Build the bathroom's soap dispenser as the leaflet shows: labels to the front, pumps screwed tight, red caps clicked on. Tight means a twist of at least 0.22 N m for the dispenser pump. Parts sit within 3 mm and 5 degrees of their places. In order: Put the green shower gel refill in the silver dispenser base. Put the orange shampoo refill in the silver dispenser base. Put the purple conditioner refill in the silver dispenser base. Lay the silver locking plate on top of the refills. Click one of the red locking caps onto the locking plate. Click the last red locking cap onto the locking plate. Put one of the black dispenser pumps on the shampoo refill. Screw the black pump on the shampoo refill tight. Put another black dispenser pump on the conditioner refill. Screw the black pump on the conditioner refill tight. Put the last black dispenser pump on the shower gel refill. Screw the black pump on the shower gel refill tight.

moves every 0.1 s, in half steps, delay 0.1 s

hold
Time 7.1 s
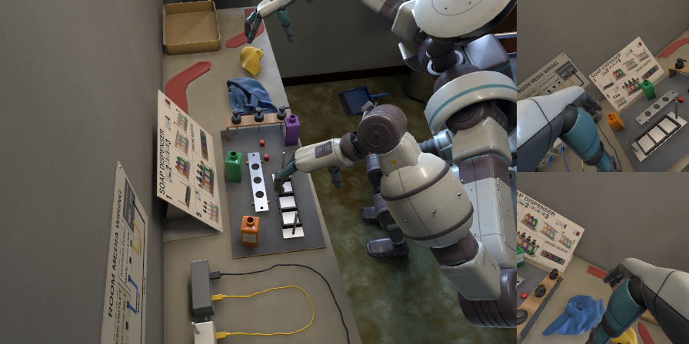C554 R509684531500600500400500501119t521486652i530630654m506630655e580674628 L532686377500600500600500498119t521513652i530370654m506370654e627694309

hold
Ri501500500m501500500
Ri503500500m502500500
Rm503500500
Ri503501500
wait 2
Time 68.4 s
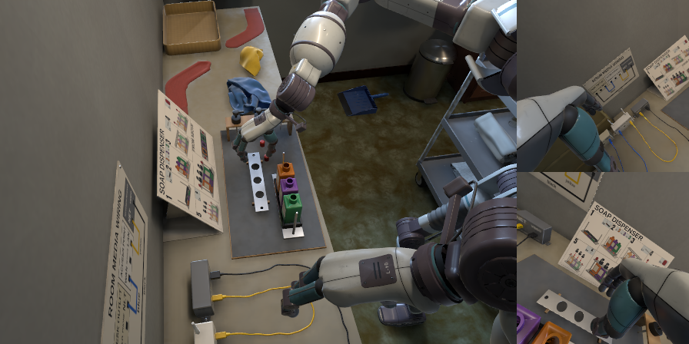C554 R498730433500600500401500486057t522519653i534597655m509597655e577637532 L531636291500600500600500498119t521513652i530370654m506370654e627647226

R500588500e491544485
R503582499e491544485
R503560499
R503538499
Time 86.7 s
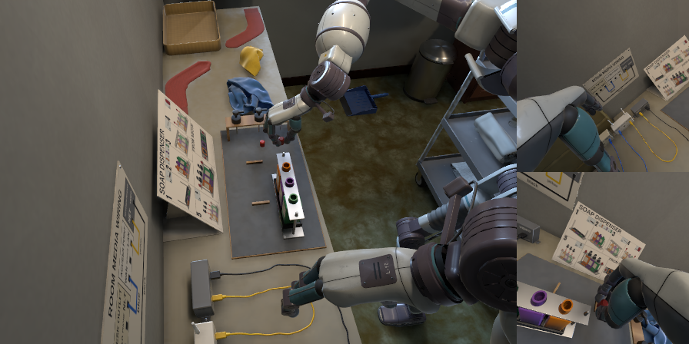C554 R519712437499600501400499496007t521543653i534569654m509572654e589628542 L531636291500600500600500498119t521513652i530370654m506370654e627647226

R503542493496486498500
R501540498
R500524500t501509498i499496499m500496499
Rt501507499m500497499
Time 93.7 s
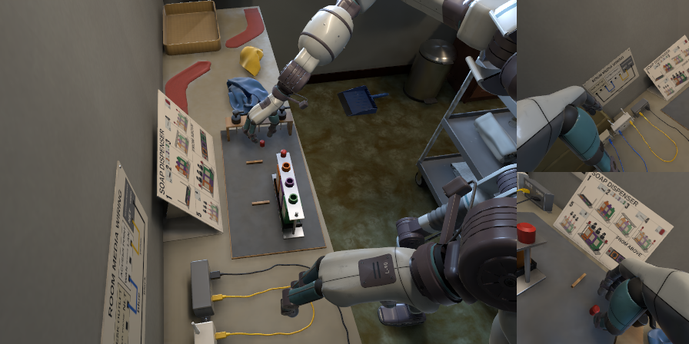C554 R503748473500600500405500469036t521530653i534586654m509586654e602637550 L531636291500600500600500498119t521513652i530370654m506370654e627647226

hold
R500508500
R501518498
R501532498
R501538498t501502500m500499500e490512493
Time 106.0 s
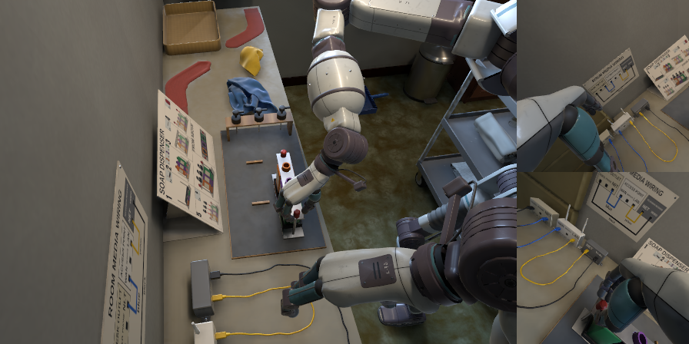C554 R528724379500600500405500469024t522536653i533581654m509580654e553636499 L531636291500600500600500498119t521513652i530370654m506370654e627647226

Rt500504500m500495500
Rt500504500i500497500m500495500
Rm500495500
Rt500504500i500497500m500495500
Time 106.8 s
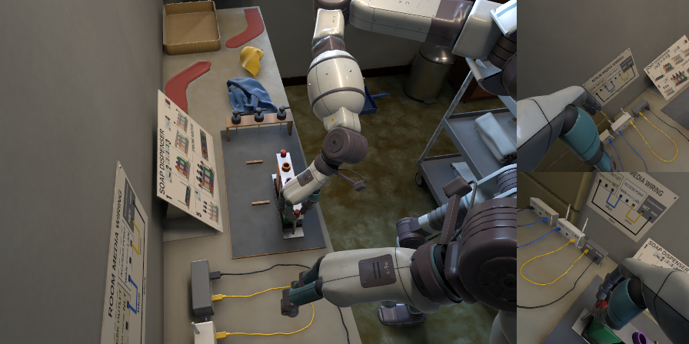C554 R528724379500600500405500469014t522539653i533574655m509574655e553636499 L531636291500600500600500498119t521513652i530370654m506370654e627647226

Ri500493500
Ri500493499
Rt500503499i500497498m500498499
Rt500507499i499497498m500496499
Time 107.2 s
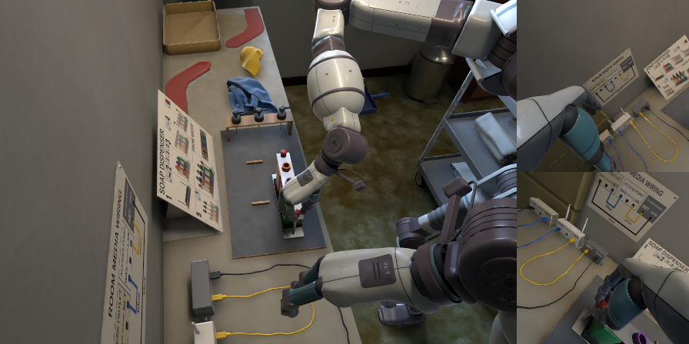C554 R528724379500600500405500469012t522539653i534569655m509574655e553636499 L531636291500600500600500498119t521513652i530370654m506370654e627647226

Rt500508498i499496498m499496498
Rt500505499i499497499m500498499
Rt500505499i499496499m500497499
Rt500506498i499495498m500497499
hold
Rt501507498
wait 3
R501498503
hold
hold
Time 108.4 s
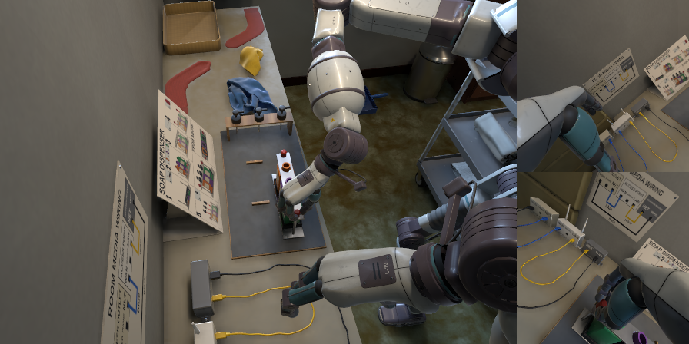C554 R528725379500600500405500469009t522542653i534570655m509572654e553636499 L531636290500600500600500498119t521513652i530370654m506370654e627647226

Rt500507498m500496498
Rt500509498i498494498
Rt500510497m500495498
R500500500t501517494i498490496m499492496
R500504500t502527490i497485494m499487494
R499508502t502524491m499488494
R499512502t501518494i497489496m499491496
R499514502t501521493i497489496m499490496
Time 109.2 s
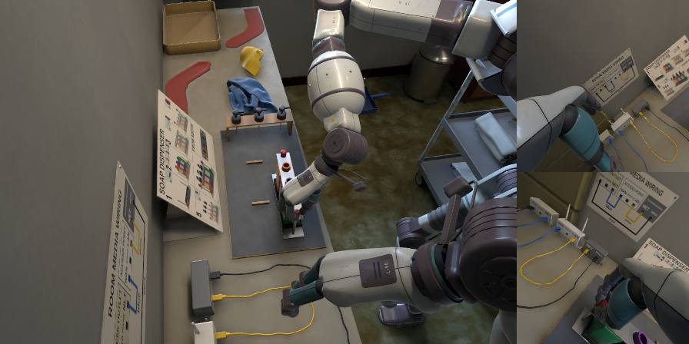C554 R528725379500600500405499469007t522543652i534568654m509571653e553636499 L531636291500600500600500498119t521513652i530370654m506370654e627647226

Rt502525491i497488495m499489495
Rt503528490i497486495m499488495
R501512503
hold
Rt502527489
R499508502
R500502500
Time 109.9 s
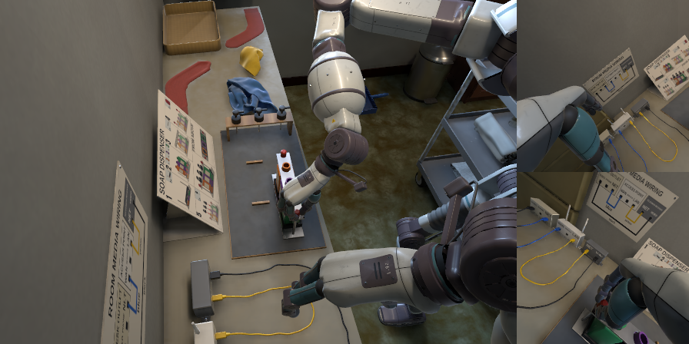C554 R528725379499600499405499469006t521543652i533568654m508571653e553637499 L531636291500600500600500498119t521513652i530370654m506370654e627647226

R500498500
R498494499e497488497
R498494499t502524491i497487494m500489494
Rt501519493i498489495m500491495
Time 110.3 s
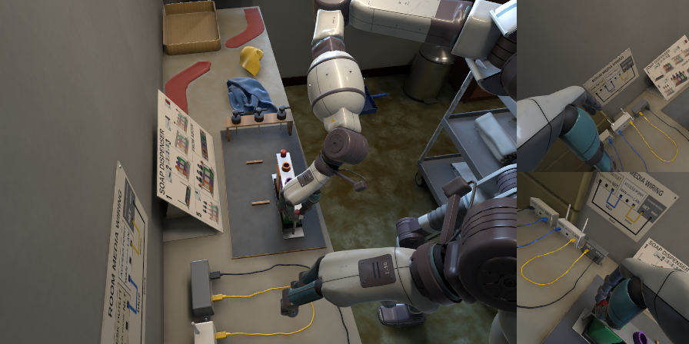C554 R528725379500600500405500469006t521543652i533568655m508571654e553636499 L531636291500600500600500498119t521513652i530370654m506370654e627647226

Rt501522492i498488495m500489495
Rt502525490i497486494m499488494
Rt502527490m499487494
hold
R500498500
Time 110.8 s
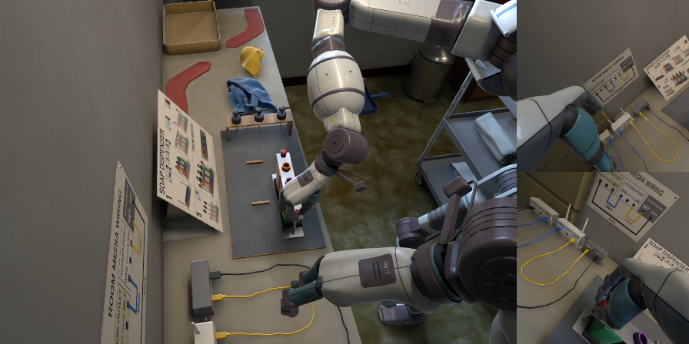C554 R528725379500600500405500469006t521543652i533568654m508571654e553635498 L531636291500600500600500498119t521513652i530370654m506370654e627647226

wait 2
Rt501514496i499493498m500494497
Rt500499500i500499500m500499500
Ri500501500m500501500
hold
Rt500500499i499501499m500501499
Ri500501500
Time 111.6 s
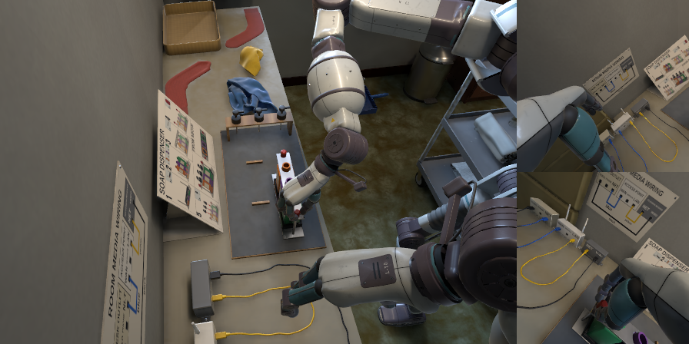C554 R528725379500600500405500469011t521540653i534570654m508573654e553635499 L531636291500600500600500498119t521513652i530370654m506370654e627647226

Rt500496500i500505500m500505500
Rt500492500i500512500m500509500
Ri500512500m501510501
Rt500497500i500507500m501505500
Ri500501500m501500500
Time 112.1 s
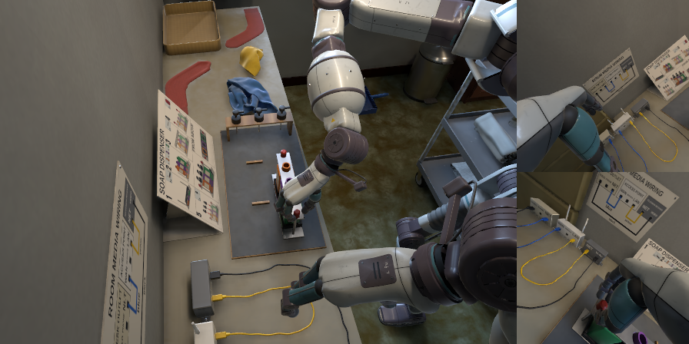C554 R528724379500600500405500469028t521533652i534582654m509582654e553635499 L531636291500600500600500498119t521513652i530370654m506370654e627647226

Rt500502501
hold
hold
hold
hold
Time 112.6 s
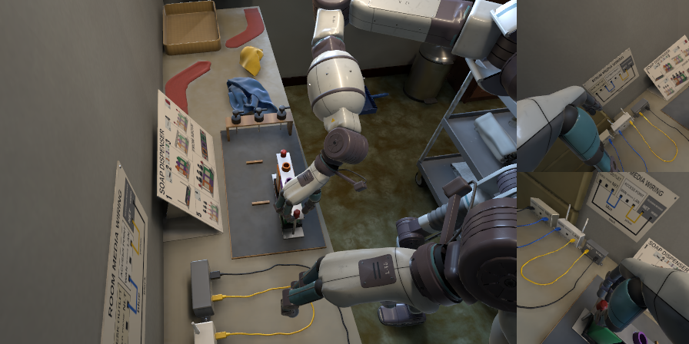C554 R528724379500600500405500469026t521535653i533581654m509581654e553635499 L531636291500600500600500498119t521513652i530370654m506370654e627647226

R499500502
R499498502
R499498502
hold
hold
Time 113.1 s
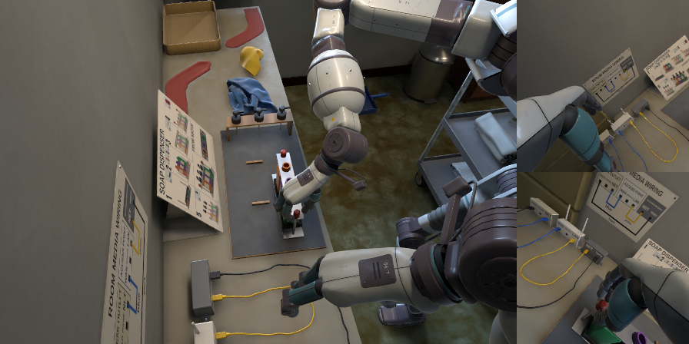C554 R528724379500600500405500469025t521535653i533581654m509581654e553635499 L531636291500600500600500498119t521513652i530370654m506370654e627647226

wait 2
Rt500502500m500499501
Rt500505500i500496501m500496501
Rt500505500i500496500m500495500
Rt500505500i500495500m500494500
Rt500505500i500494500m500494500
Rt500505500i500495500m500495500
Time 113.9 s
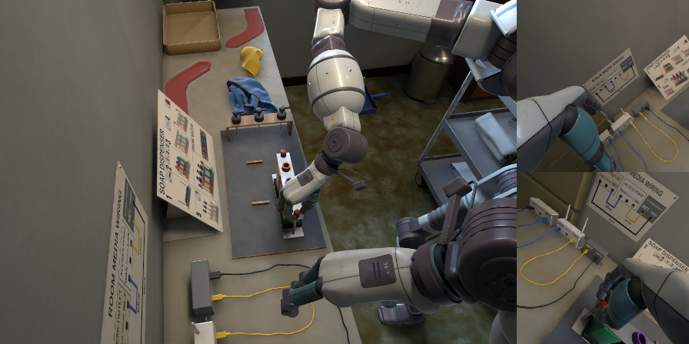C554 R528724379500600500405500469015t521540654i534577655m509576655e553635499 L531636291500600500600500498119t521513652i530370654m506370654e627647226

Rt500500499i500495500m500494500
Rt500499499i500494499m500499499
Rt500503499i500499500m500498499
Rt501509498i500499499m499497498
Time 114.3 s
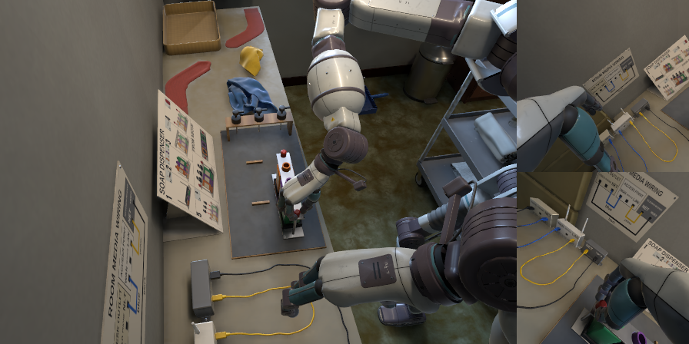C554 R528724379500600500405500469012t521540653i534571655m509573655e553635499 L531636291500600500600500498119t521513652i530370654m506370654e627647226

R502500501t501513497i499498499m499495498
hold
Rt501510498i499496499
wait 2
Rm500495498
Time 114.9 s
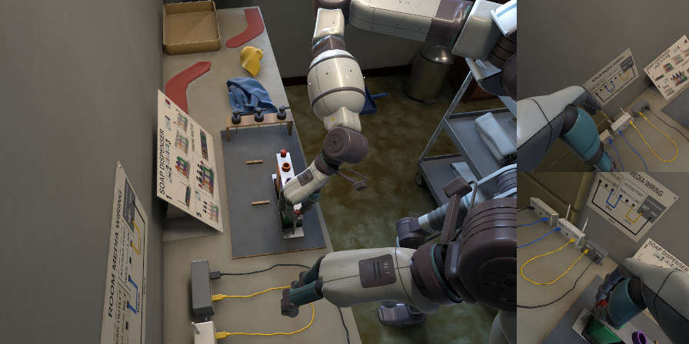C554 R528724379500600500405500469009t521542654i534572655m509572655e553635499 L531636291500600500600500498119t521513652i530370654m506370654e627647226

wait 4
R498502499
hold
hold
R498504499t501514496i499494498m500493497
R498508499t502523492i498490496m499489495
R500512500t503531487i497486494m499486493
R500514500
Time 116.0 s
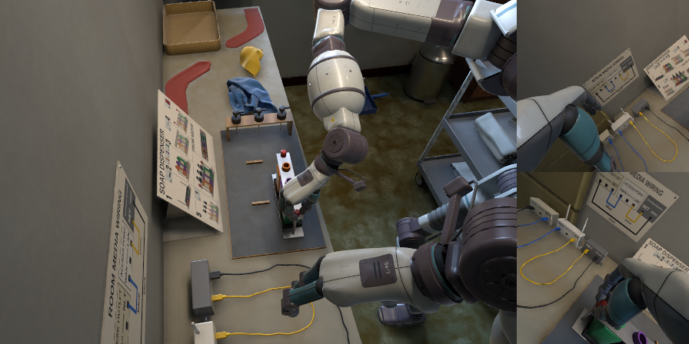C554 R528725379500600500405500469007t521543653i533570654m509571654e553636499 L531636291500600500600500498119t521513652i530370654m506370654e627647226

R497516501t503531488m499486494
R498518499t503530488
hold
hold
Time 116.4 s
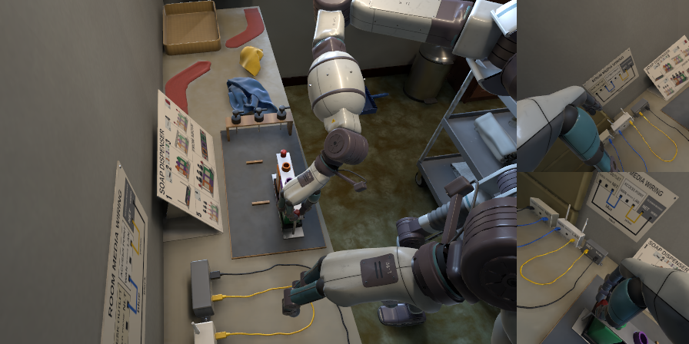C554 R528725379499600500405499469006t521543653i533569653m508570654e553637499 L531636291500600500600500498119t521513652i530370654m506370654e627647226

hold
R500510500
R500504500
R500500500
R500496500
R500494500
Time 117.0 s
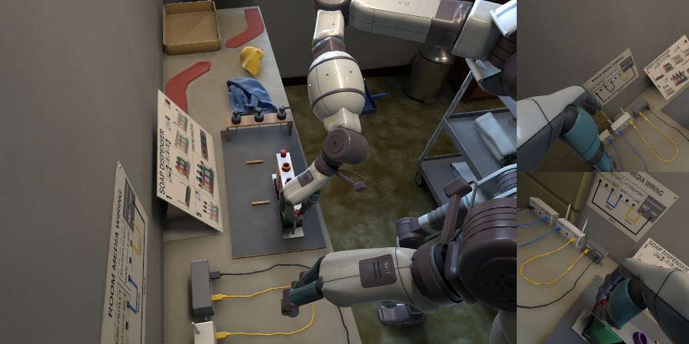C554 R528725379500600500405500469006t521543653i533570654m508571654e553636499 L531636291500600500600500498119t521513652i530370654m506370654e627647226

Rt503528490i498488496m499487494
Rt502522493i499491497m500490495
hold
Rt503524491i498489496m500488494
R499498497t502522492i498491497m499489495
hold
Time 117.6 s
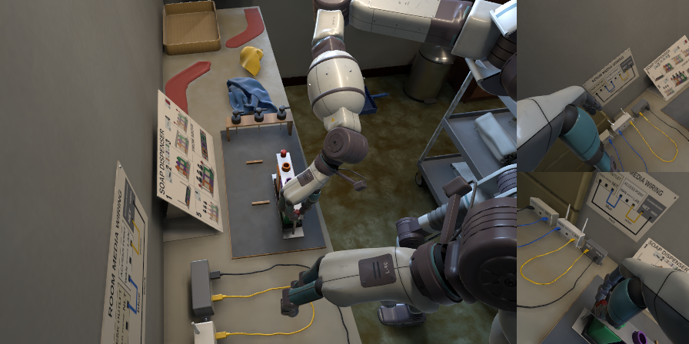C554 R528724379500600500405500469007t521543653i534570654m509571655e553636499 L531636291500600500600500498119t521513652i530370654m506370654e627647226

Rt502524491i498490496
R499500497t503526490i498489496m499487494e499494497
Rt503529489i497487495m499486493e499494497
R500500500t504531488m499485493
hold
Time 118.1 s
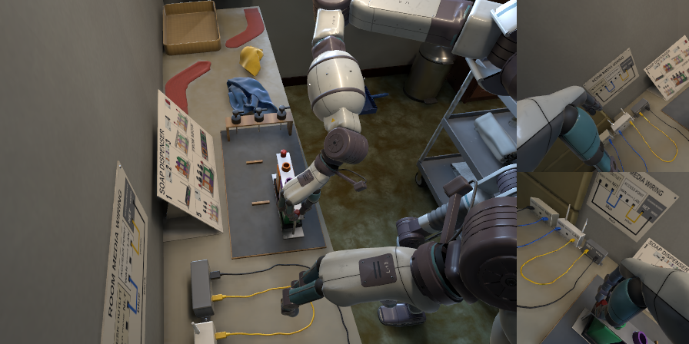C554 R528725379500600500405500469006t521543653i533570654m508571654e553636499 L531636291500600500600500498119t521513652i530370654m506370654e627647226

hold
Rt503524491i498490496m500488494
Rt501512496i499495498m500494497
Rt500501500i500499500m500499500
Rt500499500i500501500m499500500
Rm500501500
Ri500501500
Rt500500499i500501500m500501500
Rt500496500i500505500m500505500
Rt500492499i500510499m500510499
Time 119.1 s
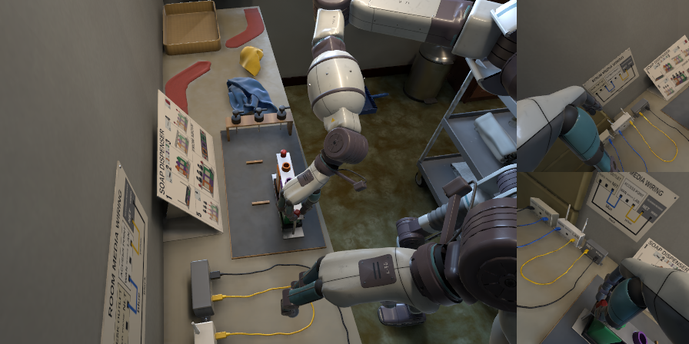C554 R528725379500600500405500469011t521541654i533572655m508573655e553636499 L531636291500600500600500498119t521513652i530370654m506370654e627647226

Ri500510500m501510500
Rt500496500i500505500m501505500
Rt500499500
Rt500501500m500499500
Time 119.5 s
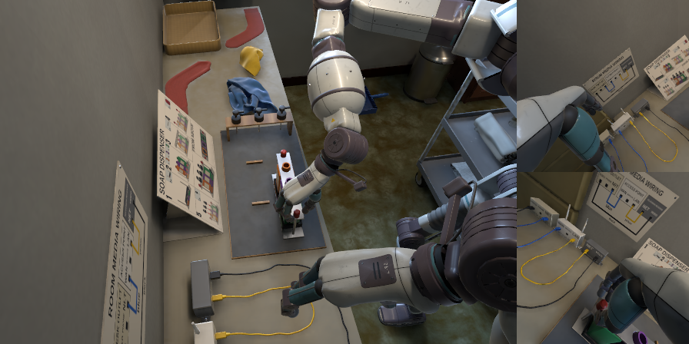C554 R528725379500600500405500469026t521535653i533581654m509582655e553636499 L531636291500600500600500498119t521513652i530370654m506370654e627647226

hold
Rt500501500
hold
hold
hold
R497498501
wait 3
Rt500501500m500498500
Rt500504500i500496500m500495500
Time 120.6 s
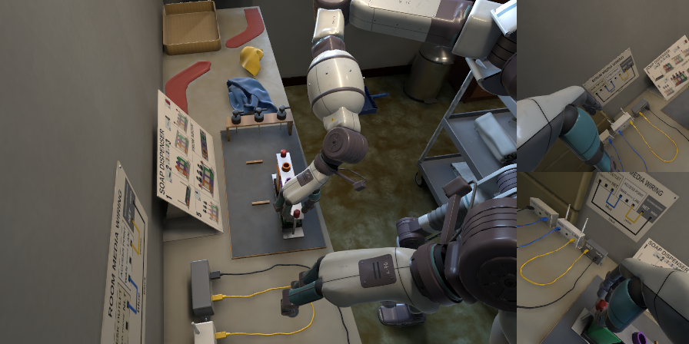C554 R528724379500600500405500469026t521535653i533581654m509581655e553635499 L531636291500600500600500498119t521513652i530370654m506370654e627647226

Rm500495500
Rt500504500m500495500
Rt500503500i500496500m500495500
Rt500503500i500496500m500495500
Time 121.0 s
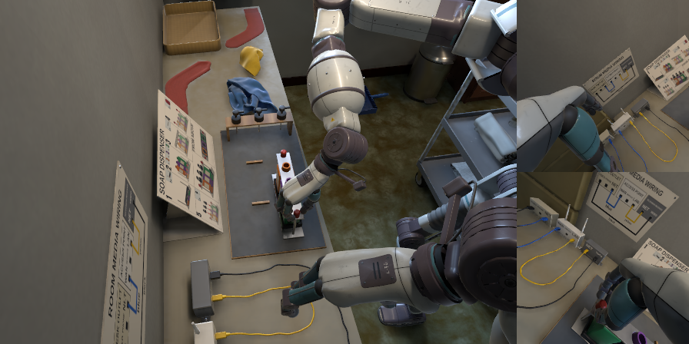C554 R528724379500600500405500469016t521539653i533577654m509575655e553635499 L531636291500600500600500498119t521513652i530370654m506370654e627647226

Rt500503500m500495500
Rt500499500i500496500m500495500
Ri500496500m500500499
Ri500496500m500500499
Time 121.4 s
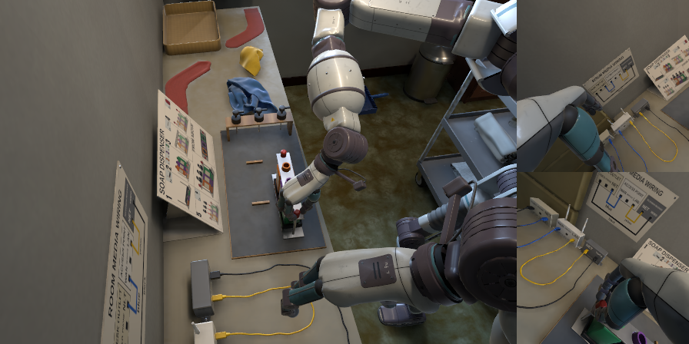C554 R528724379500600500405500469012t521539653i533572654m509572655e553635499 L531636291500600500600500498119t521513652i530370654m506370654e627647226

Ri500498500
Rt500505499m500496499
Rt501509498i499498498m500494498
Rt501508499i499498499
Rt501507498i499497498
Ri500497499
Rt500507498
Rm499495498
hold
Rt500508498i499497499m499494498
Rt501514496i499494498m500492497
R500498500t502523492i498490496m499488494
R500496500t503524491i498489496m499487494
R500494500t503525491i498489496m499486493
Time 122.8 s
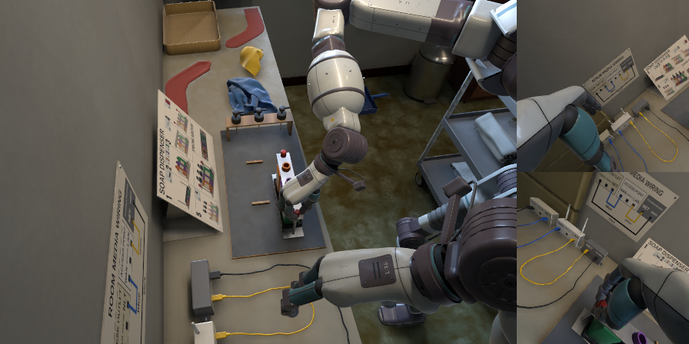C554 R528724379500600500405500469008t522542653i534571654m509570654e553635499 L531636291500600500600500498119t521513652i530370654m506370654e627647226

Rt503527490i497487496m499485493
hold
hold
R500494500
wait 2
R500498500
Rt502521492i499490496m500489494
Rt501507498i500497499m500496498
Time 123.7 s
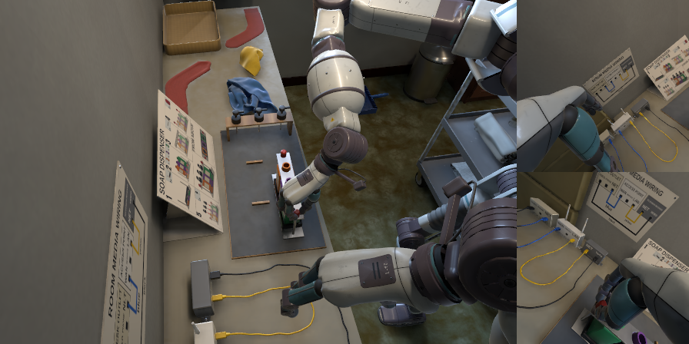C554 R528724379500600500405500469007t522542653i533570654m509569654e553636499 L531636291500600500600500498119t521513652i530370654m506370654e627647226

R500498500t500499500i500501500m500501500
hold
Ri499501500m500501500
Rt500500499i499501500
Rt500498500i499503500m500503500
Rt500494500i500508500m500509499
Rt500492500i500511499m500513499
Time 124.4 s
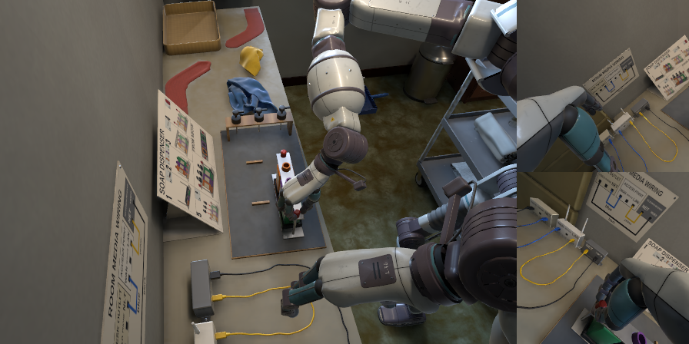C554 R528724379500600500405500469013t522539653i533573655m509572655e553635499 L531636291500600500600500498119t521513652i530370654m506370654e627647226

Rt500495501i501508500m500509500
Rt500499500i501503500m500503500
hold
hold
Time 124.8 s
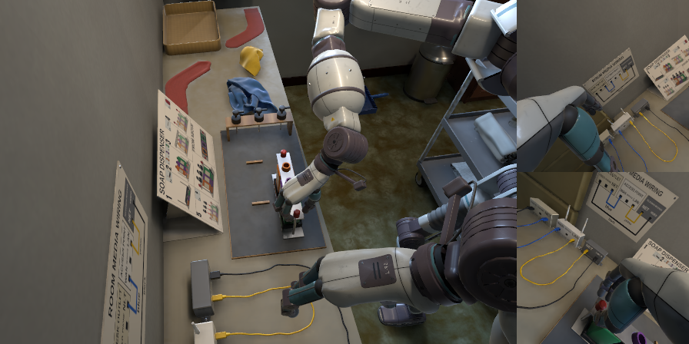C554 R528724379500600500405500469028t522534653i534582654m509582654e553635499 L531636291500600500600500498119t521513652i530370654m506370654e627647226

Rt500501500
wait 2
R500488500
R501474503500502500500
R500460515500506500500e505470513
R499456532500512500500
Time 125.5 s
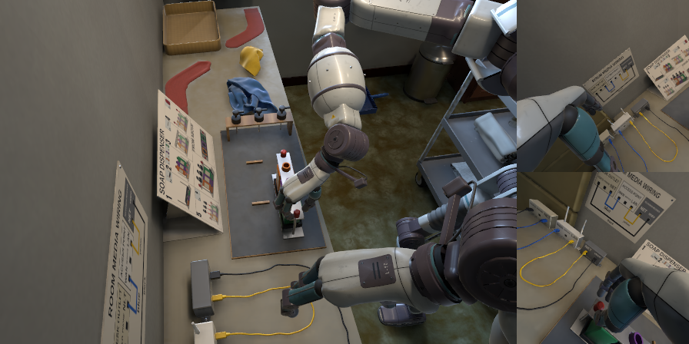C554 R528721379500600500405500470027t522534653i534582654m509582654e553634499 L531636291500600500600500498119t521513652i530370654m506370654e627647226

R497464559500524500500
R494480585500534500500t500497500i500502500m500502500e531492550
R494496602501540498500t500496500i500504500m500504500e536496559
R492502610503544499500t500496500e540500560
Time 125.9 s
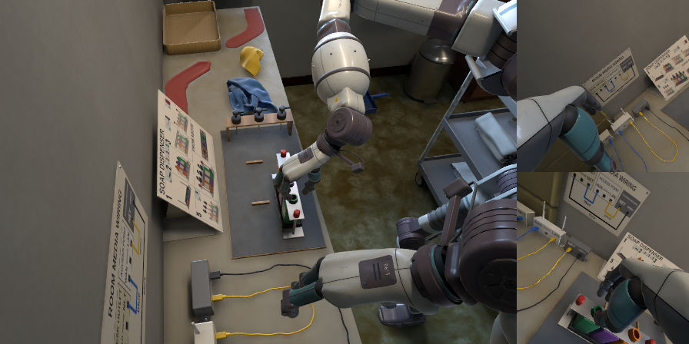C554 R527714395500600499400500492031t521532653i534584654m509584654e560630510 L531636291500600500600500498119t521513652i530370654m506370654e627647226

R494506611503544499500e541504561
R492504610502544501500e543504557
R492508610503546499500e543506557
R492504610503546499500e545504554
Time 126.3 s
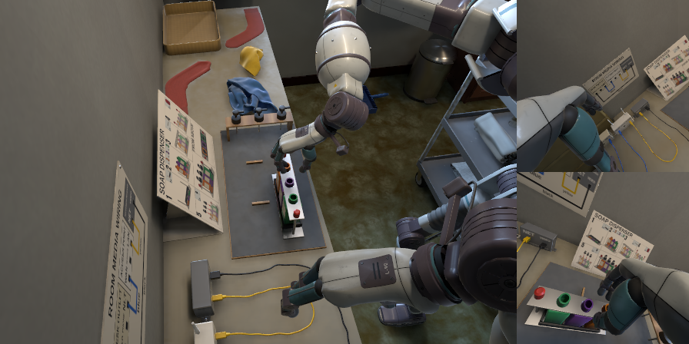C554 R526715415500600499402500518036t521530653i534586654m509586654e566631520 L531637291500600500600500498119t521513652i530370654m506370654e627647226

R492504610503544499500e546502550
R494506611502544501500e547504548
R492506610502546501500e546502546
R492506610503546499500e547504544
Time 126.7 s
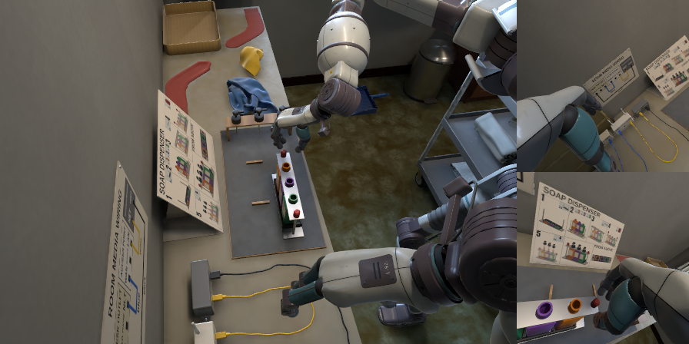C554 R524716437500600499412500548036t521530653i534586654m509586654e576631531 L531636291500600500600500498119t521513652i530370654m506370654e627647226

R490504611503544499500e549504543
R492506612503544499500e548504540
R492506612503546499500e545502537
R492504610502546501500e543500531
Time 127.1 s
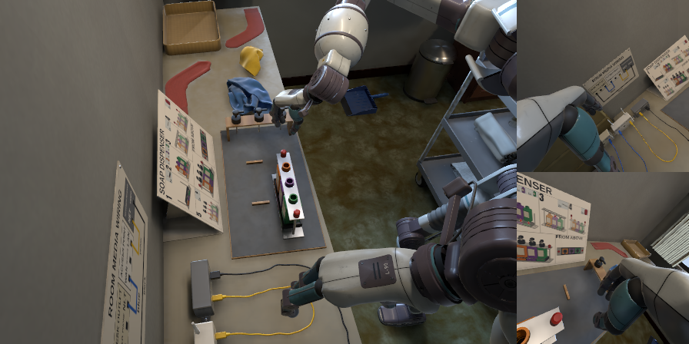C554 R523717460500600499431501573036t521530653i534586654m509586654e587632540 L531637291500600500600500498119t521513652i530370654m506370654e627647226

R492504610502544501500e544502530
R493506608503542499500e542502529
R493510597503538499500e533504520
R495514578502532501500e524506515
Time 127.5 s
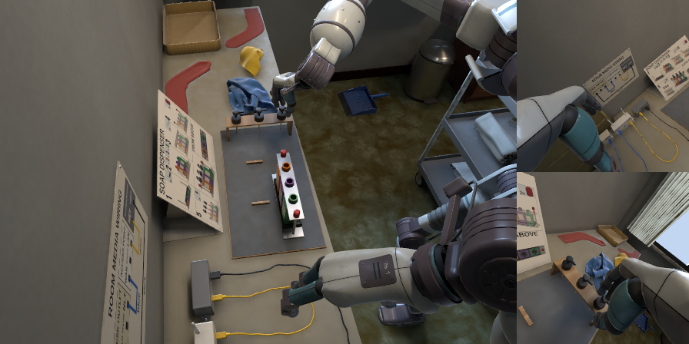C554 R521718484500600500459500591036t521530653i534586654m509586654e598633548 L531636291500600500600500498119t521513652i530370654m506370654e627647226

R497516549500522500500e514506508
R498516525500512500500
R498508510
hold
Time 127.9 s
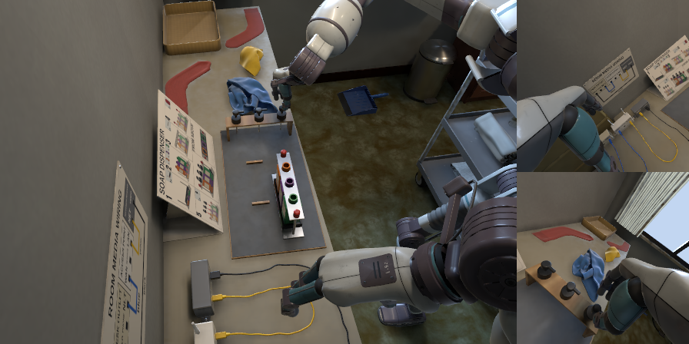C554 R520721491500600499469501595036t521530653i534586654m509586654e600634549 L531636291500600500600500498119t521513652i530370654m506370654e627647226

hold
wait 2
R501508498501498498500
R502516496500496500500
R502528496500496500500
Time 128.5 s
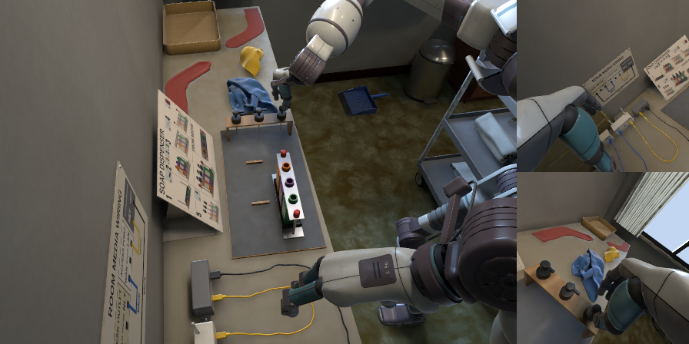C554 R521722491500600500468500595036t521530653i534586654m509586654e600635549 L531636291500600500600500498119t521513652i530370654m506370654e627647226

R501532498500496500500t500503500i500499500m500499500
R500530500t500504500i500496500m500496500
R500522500i500499500m500499500
Rt500501500
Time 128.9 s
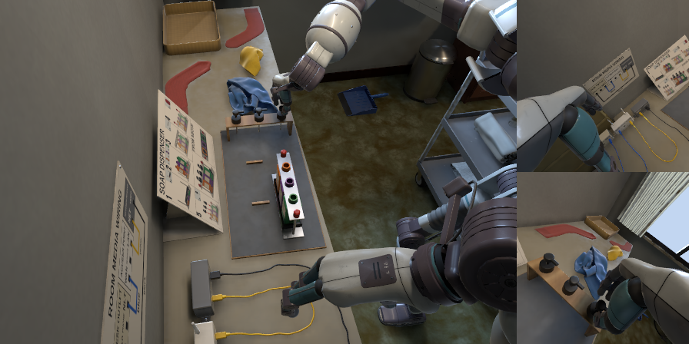C554 R521728491500600500466500594031t521533653i534584654m509584654e599637549 L531636291500600500600500498119t521513652i530370654m506370654e627647226

R500504500i500501500m501500500
Rt500504499i500498500m500498500
Rt500501500i500499500m500499500
Rt500504500i500496500m500496500
Ri500496500m500496500
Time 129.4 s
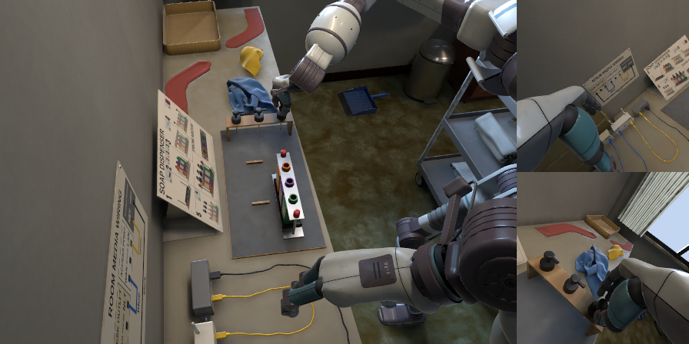C554 R521729491500600500466500594027t522535653i534583654m509583654e599637549 L531636291500600500600500498119t521513652i530370654m506370654e627647226

Rt500503500i500496500m500495500
Rt500503500i500496500m500495500
Rt500504500i500496500m500495500
Ri500496500m500495500
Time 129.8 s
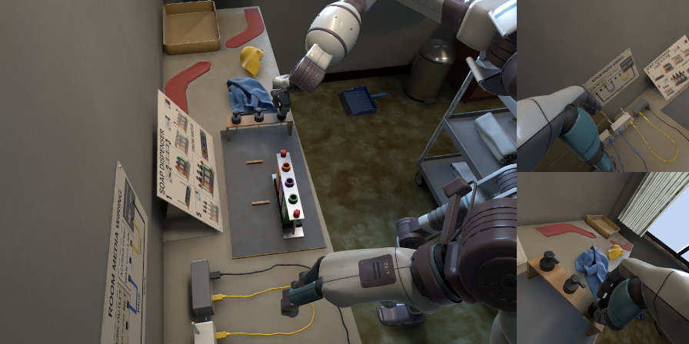C554 R521729491500600500466500594019t522538653i534578654m509577654e599637549 L531636291500600500600500498119t521513652i530370654m506370654e627647226

Rt500501500i500495500m500495500
Rt499499500i500495500m500501500
Rt500501500i499500500m500499500
Rt500507498i499500499m500498499
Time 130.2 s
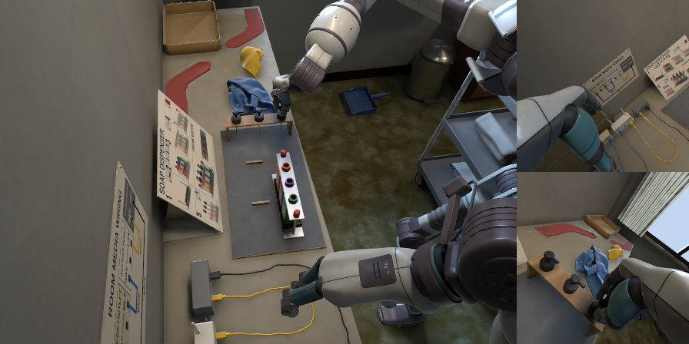C554 R521729491500600500466500594016t521538654i534574655m509575655e599637549 L531636291500600500600500498119t521513652i530370654m506370654e627647226

Rt501511497i499498499m500495498
Rt501509498m500496498
Ri500496499m500495498
hold
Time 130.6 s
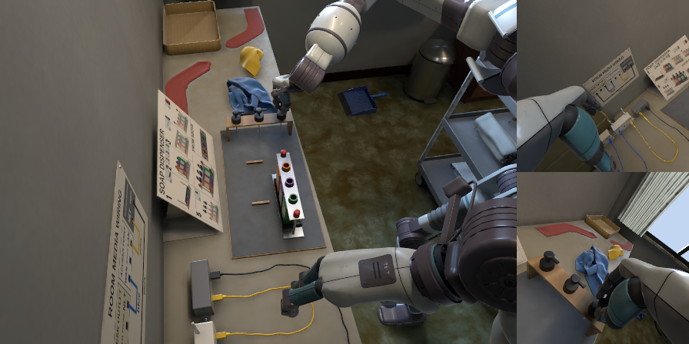C554 R521729491500600500466500594014t522540653i533575655m509575654e599637549 L531636291500600500600500498119t521513652i530370654m506370654e627647226

hold
R500488500
R500470500e505484504
R500440500e508474506
